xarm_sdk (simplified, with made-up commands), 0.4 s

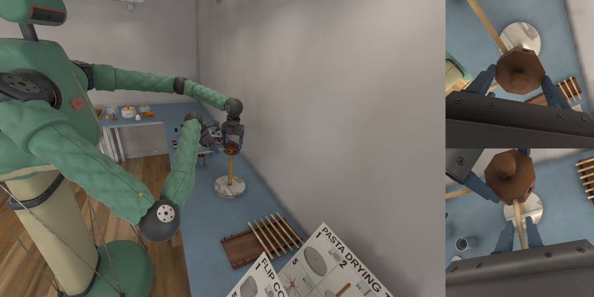R 728 -24 278, 55 5 -83, 9 -100 0, 23. L 818 -15 294, 0 0 -100, 78 -63 0, 83. Base. Camera 533 -930 789, 22 85 -48, 97 -23 3
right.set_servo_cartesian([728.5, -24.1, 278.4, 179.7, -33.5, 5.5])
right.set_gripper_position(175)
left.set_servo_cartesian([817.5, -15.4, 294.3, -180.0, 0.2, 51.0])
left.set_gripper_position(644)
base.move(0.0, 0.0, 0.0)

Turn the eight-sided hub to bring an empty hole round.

right.set_servo_cartesian([722.8, -25.0, 291.8, 179.6, -33.5, 5.7])
left.set_servo_cartesian([817.5, -14.9, 290.8, -180.3, 0.0, 51.0])
left.set_gripper_position(567)
